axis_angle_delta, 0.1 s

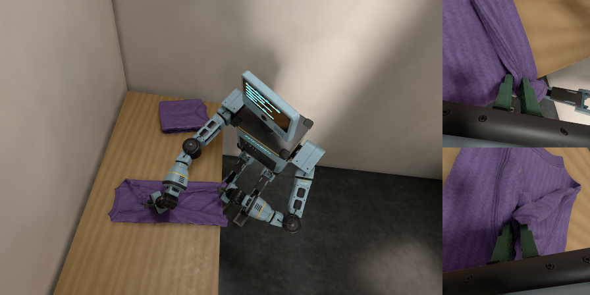R 683 -284 39, 13 -59 -79, -25 -80 55, 14. L 331 -47 23, -20 -62 -76, -94 -10 33, 14. Base. Camera 1033 242 1436, -54 -28 -80, -63 76 16

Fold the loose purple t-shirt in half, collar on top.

right position: 0.0 0.3 0.4
left position: 0.0 0.3 0.1; rotation: -0.17 -0.54 -0.82 0.1
base: 0.0 0.0 0.0
